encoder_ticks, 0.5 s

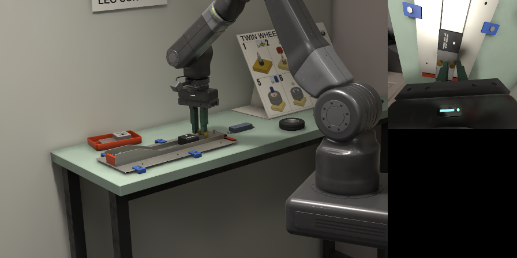R joints 13 42 87 0 51 87, 534 -179 38, 0 0 -100, 99 -17 0, 19. Torso joints 441. Camera -296 1410 535, 45 -85 -27, -89 -46 -5
2198,2525,3033,2043,2634,3034,19,441

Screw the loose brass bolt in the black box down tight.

2199,2523,3034,2045,2632,2343,19,441
